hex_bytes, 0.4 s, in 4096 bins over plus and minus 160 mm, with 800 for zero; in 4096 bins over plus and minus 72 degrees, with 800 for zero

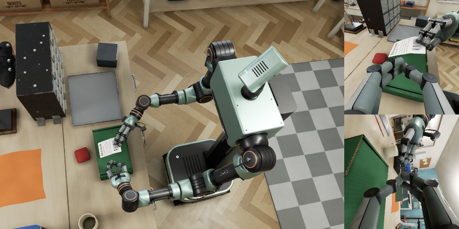R -89 1484 483, -46 12 -88, -17 -98 -5, 0, tips 0 -7 145, 12 6 146, -12 6 146. L -109 1488 383, -38 49 79, 90 1 43, 0, tips 0 4 144, 12 -4 146, -12 -5 146. Base. Camera 1652, 10 91 40, 99 -11 0

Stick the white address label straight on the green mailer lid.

7A667A7F286E7B889FFFB8008008008008008008008008008187DA99885C8017E2FFB800800800800800800800800800801804800
